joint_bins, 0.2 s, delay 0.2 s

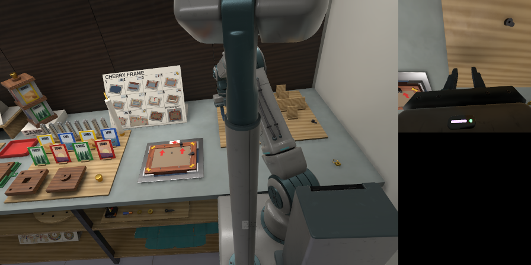R joints -22 41 -9 83 6 66 3, 587 154 76, -16 -5 -99, 16 -99 3, 32. Torso joints 445. Base. Camera -361 178 768, 77 10 -63, 3 -99 -13

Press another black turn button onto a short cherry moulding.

141 151 134 87 111 150 74 75 128 128 128 128
